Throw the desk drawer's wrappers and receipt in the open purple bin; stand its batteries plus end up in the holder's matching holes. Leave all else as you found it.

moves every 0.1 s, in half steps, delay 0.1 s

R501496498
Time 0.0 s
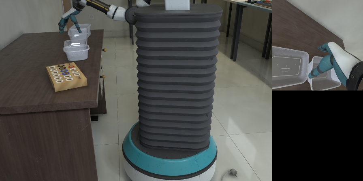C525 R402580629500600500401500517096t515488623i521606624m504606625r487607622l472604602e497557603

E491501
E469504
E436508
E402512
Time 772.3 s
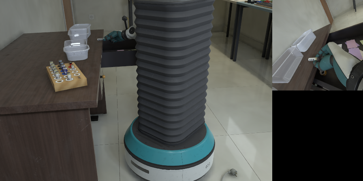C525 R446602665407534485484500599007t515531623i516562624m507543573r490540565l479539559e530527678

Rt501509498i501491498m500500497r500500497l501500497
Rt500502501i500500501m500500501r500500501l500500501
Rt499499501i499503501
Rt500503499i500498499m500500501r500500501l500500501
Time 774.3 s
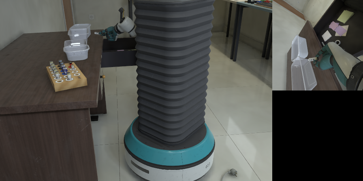C525 R443591656405518524530563571002t515535623i516560624m507544563r490543556l478542551e530535671

R490486419420568518500
R491488407423566515500
R492490399426564511500
R495490386427562504500
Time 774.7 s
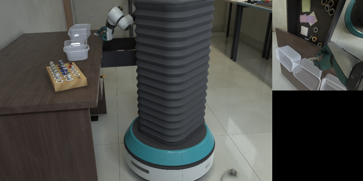C525 R441590637423532555541591505002t515535623i516560624m507544563r490543556l478542551e523546660

R495488377428560500500
R498486369431554494500
R501486366435550487500
R504486362441544481500
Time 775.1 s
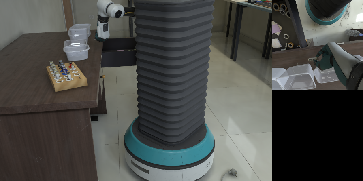C525 R442589616443558559538582457002t515535623i516560624m507544563r490543556l478542551e513555647

R507484359445538474500
R506484357451528469500
R508482356454520466500
R506480357459512462500
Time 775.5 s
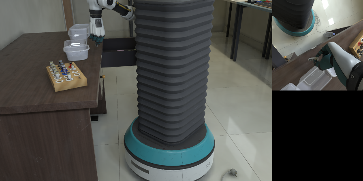C525 R444587588468584544538554425002t515535623i516560624m507544563r490543556l478542551e501559632

R503478356460504461500
R496478359463494462500
R490476360465484465500
R482474361466476469500
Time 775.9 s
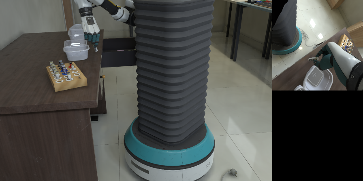C525 R444583560491597521550523417002t515535623i516560624m507544563r490543556l478542551e488559616

R475472362466470474500
R470470364465466481500
R468470365466464487500
R471472366467464495500t500507498i501491497
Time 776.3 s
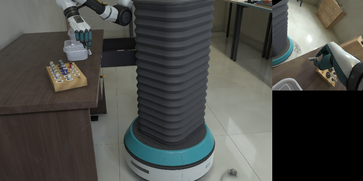C525 R439577533503600499569497428002t515535623i516560624m507544563r490543556l478542551e476553596

R473474367468464501500
R474476369468464512500
R474480374471464519500
R474488380476464529500
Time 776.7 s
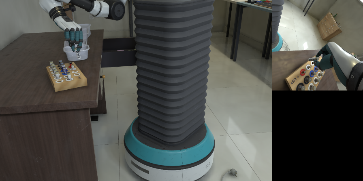C525 R433573503500597477587488451002t515535623i516559624m507544563r490543556l478542551e470541575

R477500394480466533500
R481524429484476529500
R489542461491484519500
R495548489496494511500
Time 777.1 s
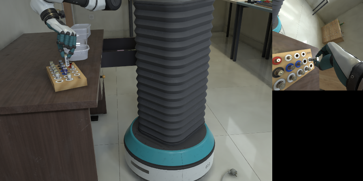C525 R429578489490594468594499466002t515535623i516559624m507544563r490543556l478542551e468530563

R499534498
R501520502
hold
R503498501501500502500
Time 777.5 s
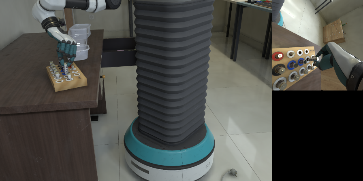C525 R429582489488594468594500466002t515535623i516559624m507544563r490543556l478542551e468530563

hold
hold
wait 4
R505496502
hold
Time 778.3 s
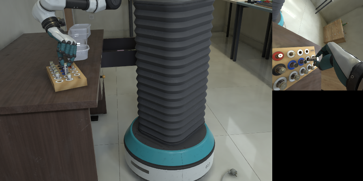C525 R429582490488594468594500466002t515535623i516559624m507544563r490543556l478542551e468530563

hold
hold
R503500501
R504502500
R504504500
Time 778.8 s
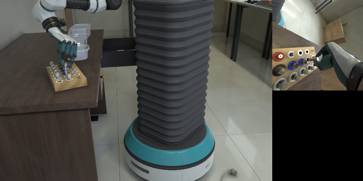C525 R429583490488594468594500466002t515535623i516559624m507544563r490543556l478542551e469531563

hold
hold
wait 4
R503498501
R502500499
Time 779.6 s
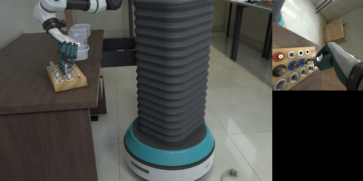C525 R429583490488594468594500466002t515535623i516559624m507544563r490543556l478542551e469531563

R502502499
R502504499t501508498
R503506501
R503506501
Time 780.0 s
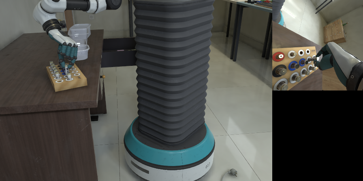C525 R429585490488594468594500466002t515535623i516559624m507544563r490543556l478542551e468530563

hold
hold
hold
R501502502
R501508502
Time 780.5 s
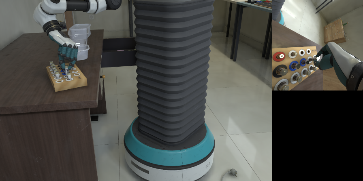C525 R429586490488594468594501466002t515535624i516559624m507544563r490543556l478542551e468530563

R499512503
R500512500
R501510502
R503504501
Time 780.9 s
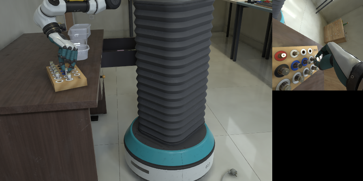C525 R429588490488594468594500466002t515535624i516559624m507544563r490543556l478542551e468530563

R503500501
hold
hold
hold
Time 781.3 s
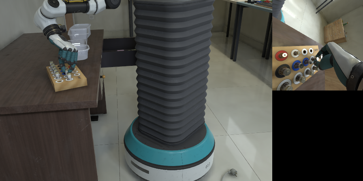C525 R429589490488594468594500466002t515535624i516559624m507544563r490543556l478542551e468529563

Rt501504499i501496499
R503494501t500501500i500499500
R503490501t500498500i500502500
R503484501t500499500
R503476501
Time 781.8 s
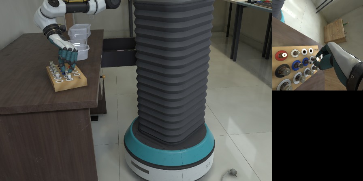C525 R429588490488594468594500466005t515533624i516561625m507544563r490543556l478542551e468530563

R503468501
R503466501t500498500m500499503r500499502l500499501
R503466501t500497500i500501500m500499507r500498506l500500503
R502476499i499502501m499500505r500499504l500499504
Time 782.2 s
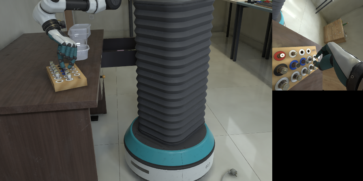C525 R429583490488594468594501466006t515532624i516562624m507544565r490542557l478541552e468531563

Rm499500503r500497504
Rm500500502r500498504l501498504
R503496501m500500502
Rt500499501m500500502l501499503
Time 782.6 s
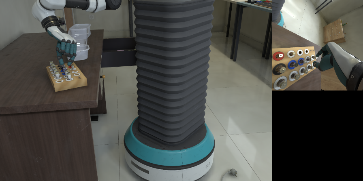C525 R428581490488594468594500466008t515530624i515564626m507543570r490539564l479539557e468530563

Rm500500502r500500502
R502484499t500487500i500512500m500500502
R502460499t500481500i500519500m500500502r500501501l500500501
R508450518501506493500m500500502r500501501
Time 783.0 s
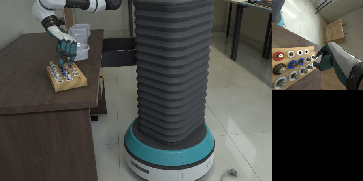C525 R428580490488594468594500466019t515523625i515571626m507543572r490539565l479539559e468530563

R520464555505516478500
R531492593513526466500
R539514616518532461500i500501500
R544526627521532464500
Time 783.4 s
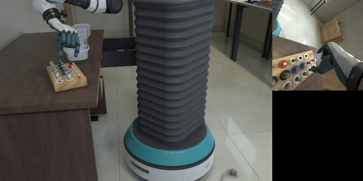C525 R433575504501597475587487452038t515510625i515583626m507543574r490540566l479539560e470541575

R548532632524530471500
R551534628528528479500
R554536629532526488500
R553536628536526497500
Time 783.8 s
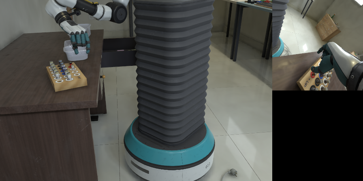C525 R443582531512599491573485434038t515510625i515583626m507543574r490540566l479539560e476554598

R550538627539524504500
R547540628540522511500
R539540630540518517500
R533538632538514522500
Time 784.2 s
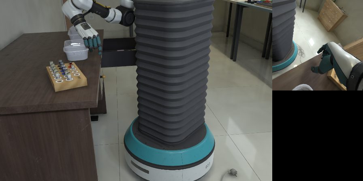C525 R452590557506599515562508422038t515510625i515583626m507543574r490540566l479539560e488559617

R527536633537510525500
R523534634537504525500
R522530637537498525500
R520526638537488525500
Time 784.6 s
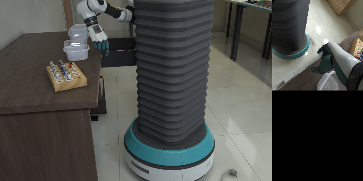C525 R456597584491592539555537425038t515510625i515583626m507543574r490540566l479539560e500559634

R521524640538478522500
R519522640540468515500
R518520639541460508500
R518518637542452501500
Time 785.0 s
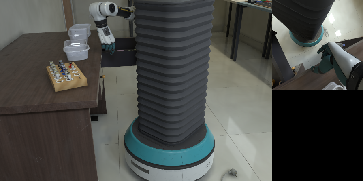C525 R459601612472578557562560449038t515510625i515583626m507543574r490540566l479539560e511554648

R519518634543444494500
R516516633546440486500
R513516632546436479500
R509518627543434474500
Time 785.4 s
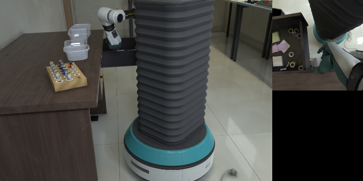C525 R461604639454563563577563494038t515510625i515583626m507543574r490540566l479539560e519548658

R507522628543430470500
R502524622543430468500
R496528618541428464500
R488534615538424463500
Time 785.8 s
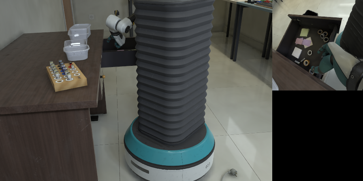C525 R461609663439558554579540546038t515510625i515583626m507543574r490540566l479539560e524541667

R478542613535422465500
R471550605527420468500
R463556598522418470500
R459556589517416470500
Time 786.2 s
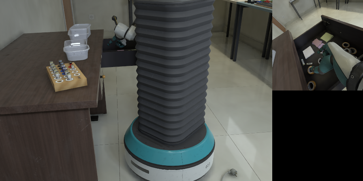C525 R456617681430562534554515583038t515510625i515583626m507543574r490540566l479539560e524533675

R457552576512420468500
R463546563508428468500
R470536551505438472500
R479524536503454477500
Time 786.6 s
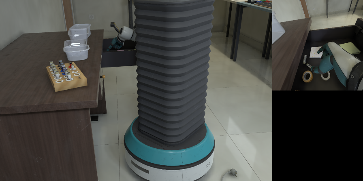C525 R448628695434575503507501600038t515510625i515583626m507543574r490540566l479539560e519527681

R485516524503468481500
R491508513503480488500
hold
hold
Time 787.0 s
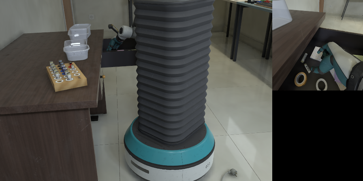C525 R446631699443582492486500599038t515510625i515583626m507543574r490540566l479539560e516525683

R499496498500500500500
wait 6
R498496496
hold
R498496496
R498496496
hold
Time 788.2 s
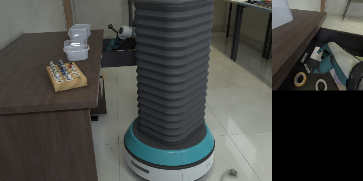C525 R446631699443582492486500599038t515510625i515583626m507543574r490540566l479539560e515525683

hold
R480498496
R462502493500502500500
R448508491500504500500
R448512491500504500500
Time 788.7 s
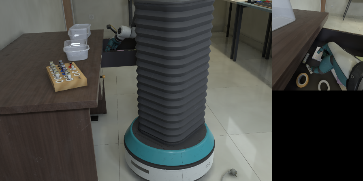C525 R441632698443582492486500599038t515510625i515583626m507543574r490540566l479539560e512528682

R454514490
R462516493
R472516495
R480514496
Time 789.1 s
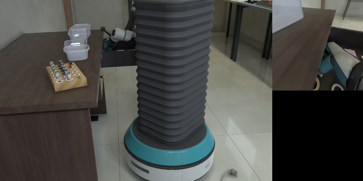C525 R432636697443582493488500599038t515510625i515583626m507543574r490540566l479539560e507533677

R488512497
R492508497
R496504495
hold
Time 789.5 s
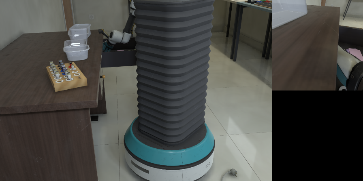C525 R430638697443582493488500599038t516510625i515583626m507543574r490540566l479539560e506535675

Rt499500500
hold
hold
Rt499505500i500495500
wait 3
Ri500495500
Rt499500500i500499500
Rt499505500i500495500r500500499l500500499
Rt499510499i500491499m500500497r500500497l500500497
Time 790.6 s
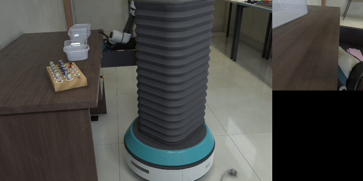C525 R430638697443582493488500599034t517513625i516581626m507543574r490540566l479539559e506536675

Rt499512499i500488499l501500497
Rt499512499i500488499m500500497r500500497
Ri500488499m500500497r500500497l501501497
Rt499510498m500500497r500500497
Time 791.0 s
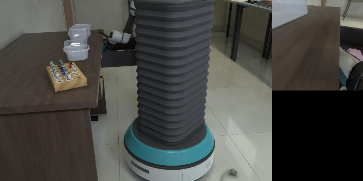C525 R430638697443582493488499599028t517518625i516578626m507543570r490540562l479539556e506536675

Rt499511498i501487498m500500497r500500497l500500498
Rm500500497r500500497l500500498
hold
R502500495i500487498m500500497r500501498l500501498
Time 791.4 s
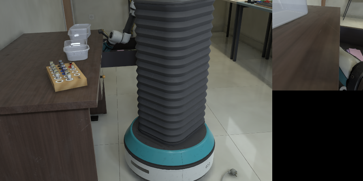C525 R430638697443582494488499599027t517518624i516577625m507543566r491540558l479540553e506536675

R509490496
R521476497498502501500
R543460503494516511500m500501499r499501499l500501499
R562452505486534524500
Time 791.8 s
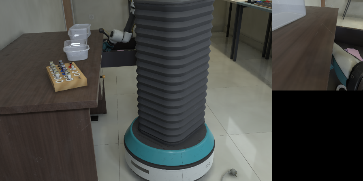C525 R433635697441581494491501600028t516518624i515577625m507544564r490541557l479541552e509532678

R573454502475556537500
R574458498469570547500m500501499r500501499
R568464491465576553500
R560466488461578555500
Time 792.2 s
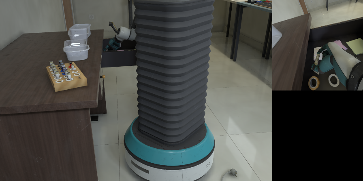C525 R447626698421561510530523593028t516518624i515577625m507545563r490542556l478542551e518528681

R552466483461576559500
R542464481464574562500
R533460476466574566500
R523454474467572568500
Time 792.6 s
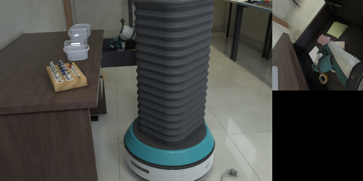C525 R456617695416529545552565555028t516518624i515577625m507545562r490542556l478541551e523528680

R516452471470568570500
R510450469471566572500
R504448465473562576500
R500446465474560578500
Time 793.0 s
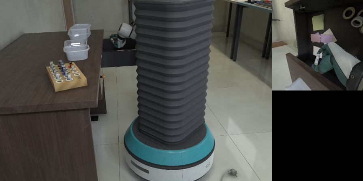C525 R458608691431506572534591524028t516518624i515577625m507545562r490542556l478541551e524528679

R494444463473560582500
R492446462473558582500
R489448461473554582500
R488448459474552584500
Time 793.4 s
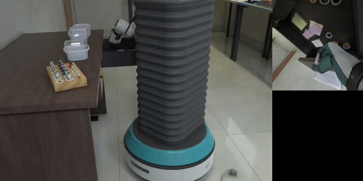C525 R458597684470493595478598500028t516518624i515577625m507545562r490542556l478541551e521529679

R484452459472550585500
R479456459471548586500
R472462458466544585500
R468468457464544586500
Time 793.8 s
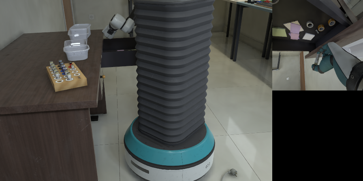C525 R455590678499504600433574497028t516518624i515577625m507545562r490542556l478541551e516529680

R464480455460542582500
R458486451455542581500
R454496451453540576500
R452502451453540571500
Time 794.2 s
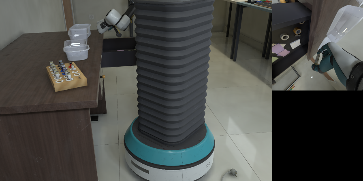C525 R447589668517542589403524507028t516518624i515577625m507545562r490542556l478541551e510530679

R455514454455536560500
R461522463462528548500
R477534478477516528500
R491540489
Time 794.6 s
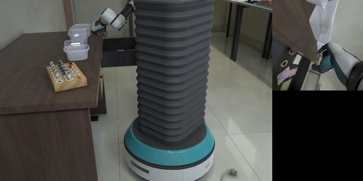C525 R441595661516564575402500521028t516518624i515577625m507545562r490542556l478541551e507534676

R501534497
R501524497
R501514497
R501510497
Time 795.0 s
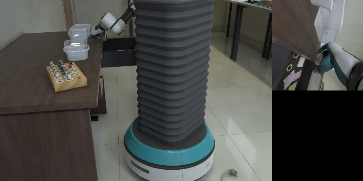C525 R441600661516564575402500521028t516518624i515577625m507545562r490542556l478541551e509538673

hold
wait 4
R499496498t500505499i501493499
Rt500499500i500499500
R499494498t500498500i500502500
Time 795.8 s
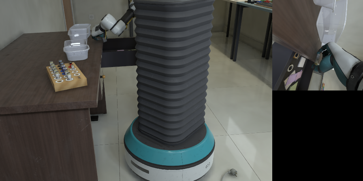C525 R441601661516564575402500521029t516517624i515577625m507545562r490542556l478541551e509538673

R501492497t500497500i500505500
R501488497
R501484497t500497500i500502500m500500501r500500501
R499478498m500499505r500498503l501498503
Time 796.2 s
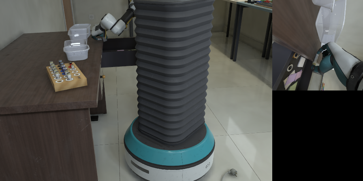C525 R441599661516564575402500521035t515513624i515582625m507545563r490542556l478541551e509537673

R499470498m500499506r500498506l500498505
R501460497m500500506r500499504l500499504
R504452498502498495500m500500506r500500502l500500502
R513452501517484479500m500499505r500500502l500500502
